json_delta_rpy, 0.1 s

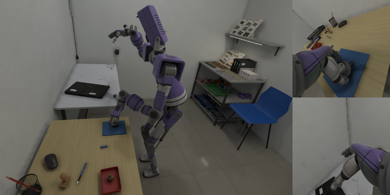R 391 -461 555, 74 8 -67, 31 -92 23, 96, tips 15 -12 123, 21 106 124, 4 106 125, -13 107 122. L 388 126 44, 0 0 -100, -56 -83 0, 55, tips 15 -12 124, 24 -82 125, 6 -82 125, -10 -40 66. Base. Camera 432 1118 847, -23 -84 -50, -97 21 10

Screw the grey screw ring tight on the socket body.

{"left": {"grip": 0.46, "thumb": {"thumb_x": 1.0, "thumb_y": -13.0, "thumb_z": -1.0}, "index": {"index_x": -0.9, "index_y": 7.6, "index_z": 0.1}, "middle": {"middle_x": 0.0, "middle_y": 7.1, "middle_z": -0.9}, "ring": {"ring_x": 0.0, "ring_y": 0.0, "ring_z": -1.1}}}
